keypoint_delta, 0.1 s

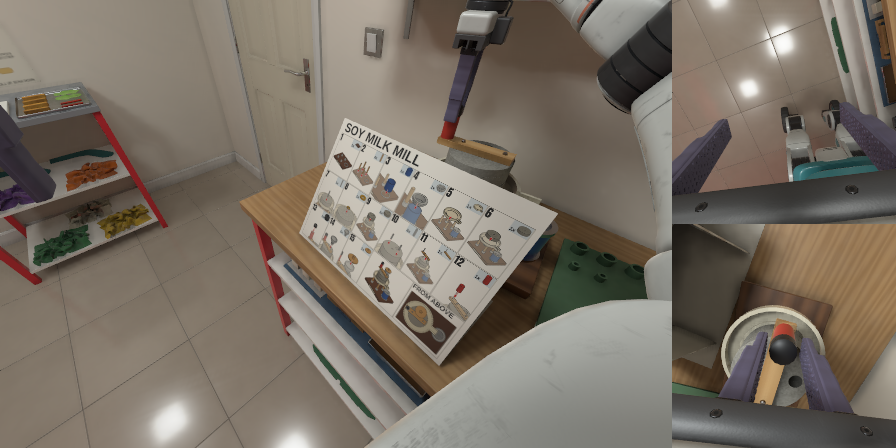R 247 207 564, 0 100 -1, 55 1 83, 39. L -300 121 143, 0 100 0, 87 0 50, 128. Base. Head -30 43. Camera 493, 0 68 73, 100 0 0

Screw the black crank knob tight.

R500500499521501534478500469 L500500500 B500500500
